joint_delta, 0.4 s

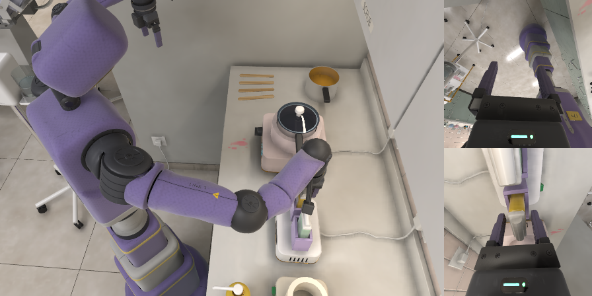R joints 68 58 -68 69 78 -87 -36, 391 -345 175, -1 0 -100, -71 70 0, 44. L joints 108 62 -87 90 98 -108 29, 358 280 355, 0 0 -100, 0 -100 0, 68. Torso joints 521. Camera -29 -554 946, 37 48 -80, 76 -64 -4

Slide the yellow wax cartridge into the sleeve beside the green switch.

R575512527527508395510524
